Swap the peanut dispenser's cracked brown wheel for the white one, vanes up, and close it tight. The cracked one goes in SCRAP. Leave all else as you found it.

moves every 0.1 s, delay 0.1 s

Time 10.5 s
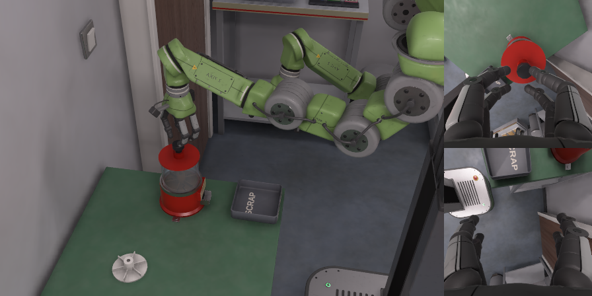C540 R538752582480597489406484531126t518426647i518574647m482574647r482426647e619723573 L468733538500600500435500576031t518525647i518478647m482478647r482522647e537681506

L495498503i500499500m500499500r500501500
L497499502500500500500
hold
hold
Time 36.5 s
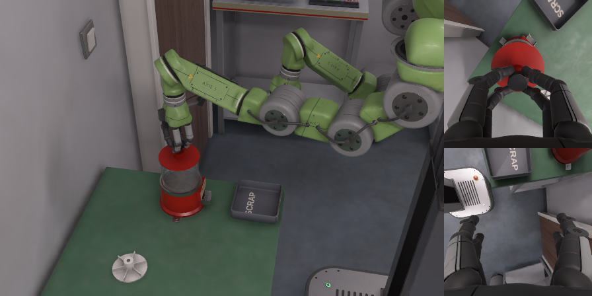C540 R539751582480597489406484531126t518426647i518574647m482574647r482426647e620723573 L466742540500600500568500427010t519512646i518486646m482486646r482514646e535687507

L501499499500441500500
L501499499500441501500m501517493
L501499499500441501500e500493499
L501499499500441500500e499499500
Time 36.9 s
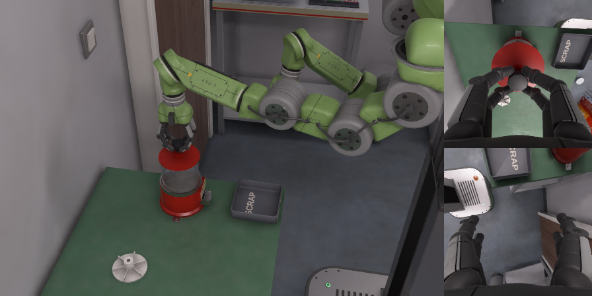C540 R539751582480597489406484531126t518426647i518574647m482574647r482426647e620723573 L466742540500600500600500496010t519512646i518486646m482486645r482514646e535683507

L501500499500441500500
L501500499500441500500e500500500
L501498499500442501500
L501499499500442501500
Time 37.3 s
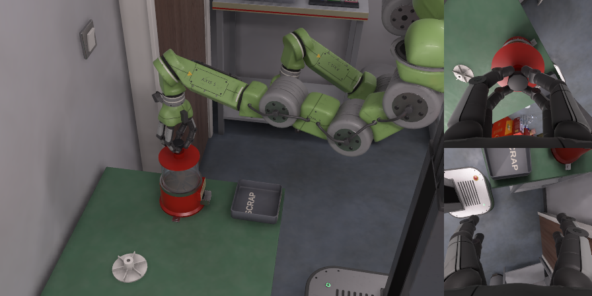C540 R538751582480597489406484531126t518426647i518574647m482574647r482426647e620723573 L466742540501600500565500576010t519512646i518486646m482486645r482514646e535683507

L501498499500445500500
L501497499500466500500i501519492m501517493r501482493
L501495499500488500500
hold
